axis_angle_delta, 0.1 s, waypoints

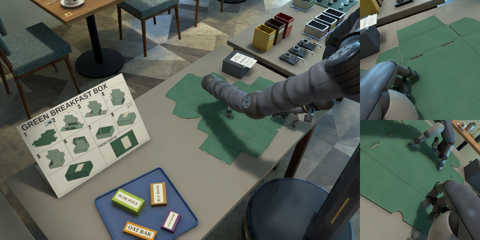R 241 -51 18, 11 0 -99, 99 0 11, 26, tips 16 18 106, 16 75 108, 6 44 74, -10 40 66, -22 39 60. L 456 -26 12, -34 -1 -94, 0 100 -2, 73, tips 19 15 122, 18 -102 125, 6 -44 75, -10 -40 66, -22 -39 60. Base. Camera 39 1020 1071, 39 -57 -72, -82 -57 0

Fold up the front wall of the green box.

right position: 0.2 0.0 -0.1; rotation: 0.49 0.87 0.06 0.2; gripper: 2.6; thumb: 0.0 -0.1 0.0; index: 0.0 -0.1 -0.1; middle: 0.0 0.0 0.0; ring: 0.0 0.0 -0.1; little: 0.0 0.0 0.0
left position: -0.4 0.3 -1.9; rotation: 0.97 0.24 0.10 1.1; gripper: 7.2; thumb: -0.7 -0.5 0.1; index: -0.3 -0.6 -0.2; middle: 0.0 0.0 0.0; ring: 0.0 0.0 0.0; little: 0.0 0.0 0.0
base: 0.0 0.0 0.0
